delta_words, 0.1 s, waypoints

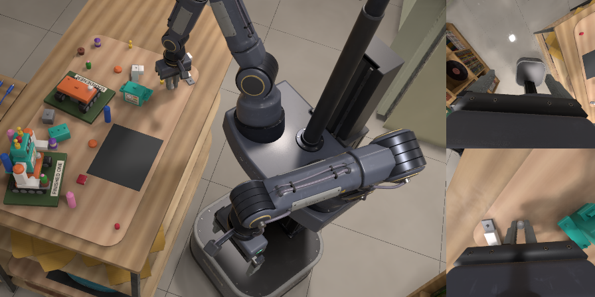R 4 1363 1135, 0 100 0, -87 0 -49, 15. L 163 1046 420, 0 100 0, -61 0 79, 110. Base. Camera 2237, 11 83 54, 99 -13 0

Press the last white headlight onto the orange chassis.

R up 1 ccw 1 close 15 L right 0 tipaway 0 B500500500
